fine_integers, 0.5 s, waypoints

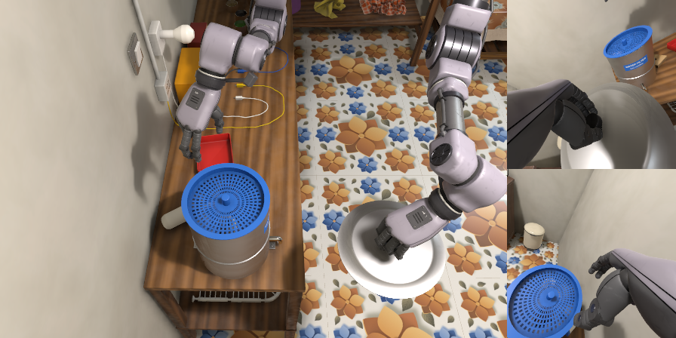R 480 -339 1214, 0 0 -100, 92 -39 0, 76, tips 15 1 124, 25 92 126, 5 92 125, -11 40 66, -27 38 60. L 600 99 1116, 0 0 -100, -46 89 0, 25, tips 15 -26 124, 22 -65 126, 5 -67 126, -12 -59 122, -31 -60 109. Base. Camera 1027 -98 1923, -56 -14 -81, -19 98 -4
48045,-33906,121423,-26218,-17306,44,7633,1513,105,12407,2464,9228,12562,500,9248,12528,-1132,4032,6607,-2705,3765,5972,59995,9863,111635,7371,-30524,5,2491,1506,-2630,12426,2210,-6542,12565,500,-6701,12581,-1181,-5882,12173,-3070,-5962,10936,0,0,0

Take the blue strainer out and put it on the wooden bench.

48085,-33925,121462,-26214,-17310,-6,7653,1520,76,12405,2447,9247,12559,500,9231,12528,-1124,4040,6607,-2687,3723,5917,60055,9835,111724,7365,-30529,-22,967,1792,-4950,11716,2110,-5244,12167,500,-5469,12118,-1208,-5874,12175,-3054,-5961,10937,-225,-2390,918
